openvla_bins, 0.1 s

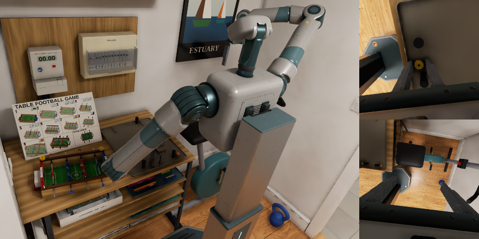R 312 -340 1598, -14 84 53, 81 -21 54, 128. L -146 247 1532, -14 83 54, -57 -51 64, 36. Base. Camera 1903, 14 -83 -53

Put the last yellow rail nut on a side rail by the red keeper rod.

128 128 128 128 128 128 255 128 128 128 128 128 128 0 128 128 128
